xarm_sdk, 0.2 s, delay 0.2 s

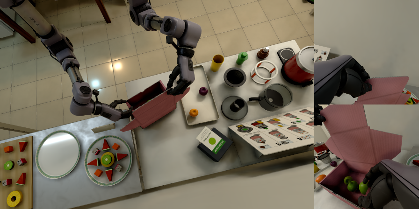R 421 -109 119, -23 70 -68, 97 18 -15, 31, tips 15 24 124, 22 69 125, 5 69 125, -11 40 66, -27 38 60. L 536 76 305, 8 -79 -61, -99 0 -14, 0, tips 15 -43 124, 21 -55 125, 5 -54 125, -11 -40 63, -27 -38 57. Base. Camera 764 -44 938, -31 7 -95, 52 85 -10
right.set_servo_cartesian([421.5, -109.0, 118.8, -167.6, -46.1, 91.3])
right.set_gripper_position(271)
right.move_thumb(15.2, 23.7, 124.5)
right.move_index(22.5, 69.4, 125.3)
right.move_middle(5.0, 69.0, 125.1)
right.move_ring(-11.3, 39.6, 66.2)
right.move_little(-27.0, 37.6, 59.6)
left.set_servo_cartesian([536.0, 75.6, 304.8, -167.5, -51.5, -99.9])
left.set_gripper_position(0)
left.move_thumb(15.2, -42.6, 124.2)
left.move_index(21.2, -55.4, 125.4)
left.move_middle(5.0, -53.9, 124.8)
left.move_ring(-11.4, -40.2, 63.0)
left.move_little(-27.1, -37.7, 56.6)
base.move(0.0, 0.0, 0.0)

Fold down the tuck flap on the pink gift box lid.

right.set_servo_cartesian([420.8, -109.1, 117.7, -167.3, -46.0, 91.0])
right.set_gripper_position(276)
right.move_thumb(15.2, 23.2, 124.6)
right.move_index(22.0, 69.0, 125.8)
right.move_middle(5.0, 70.7, 125.9)
right.move_ring(-11.1, 39.3, 66.7)
right.move_little(-26.8, 37.5, 59.8)
left.set_servo_cartesian([535.0, 75.9, 304.0, -149.6, -47.8, -113.2])
left.move_thumb(18.7, -68.3, 111.7)
left.move_index(20.2, -39.9, 118.6)
left.move_middle(5.0, -41.5, 118.1)
left.move_ring(-11.4, -40.2, 58.4)
left.move_little(-27.1, -37.7, 54.7)
base.move(0.1, -0.1, 0.0)
